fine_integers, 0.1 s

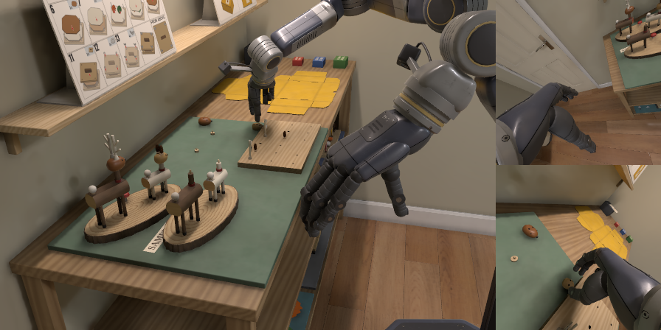R 525 -414 62, 0 -4 -100, 13 -99 3, 32, tips 15 23 125, 24 71 125, 6 70 125, -10 40 66, -21 39 60. L 374 380 234, 0 0 -100, -99 -17 0, 96, tips 15 12 123, 21 -106 124, 4 -106 125, -13 -107 122, -28 -104 102. Base. Camera 475 897 565, 5 -89 -45, -100 -4 -3
52453,-41443,6201,30996,2091,-41,3202,1493,2348,12477,2393,7070,12496,613,7029,12508,-1009,4037,6594,-2115,3916,5951,37425,37957,23353,23976,-20244,7,9600,1508,1204,12307,2108,-10568,12423,400,-10621,12530,-1252,-10688,12155,-2813,-10438,10221,0,0,0

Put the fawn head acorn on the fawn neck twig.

52441,-41430,5588,30977,2122,-19,3193,1508,2355,12479,2388,7054,12579,610,6947,12520,-1013,4044,6603,-2086,3914,5953,37393,37958,23375,23977,-20246,10,9600,1508,1204,12307,2108,-10568,12423,401,-10621,12530,-1252,-10688,12155,-2813,-10438,10221,-5,22,-1
